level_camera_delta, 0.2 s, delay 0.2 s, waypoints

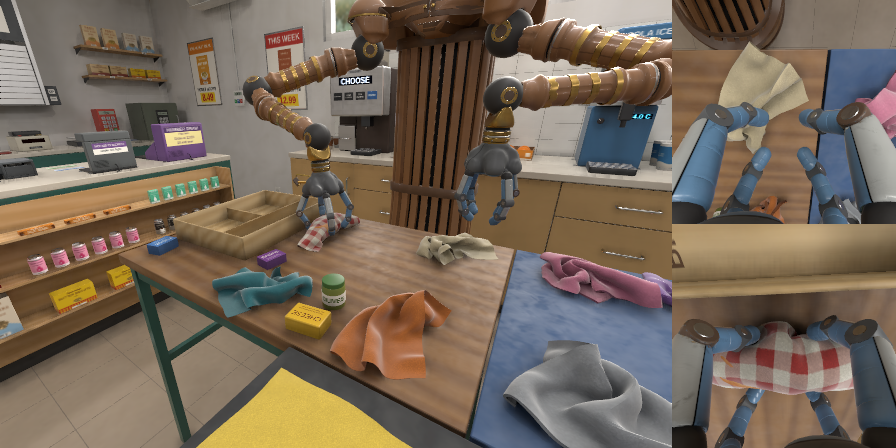R -36 360 937, 8 100 -5, 98 -6 19, 89, tips 0 -55 179, 56 -3 179, -3 54 179, -57 5 178. L 381 263 751, 0 100 1, 98 0 19, 60, tips 0 40 179, 40 0 179, 0 -39 179, -40 0 179. Base. Camera 391, -1 36 93, 100 2 0

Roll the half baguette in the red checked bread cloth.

R500501501501500500496t500498499i499503499m503500499r501495499 L500500500500500500499t500498500i499500500m500501500r501500500 B500500500
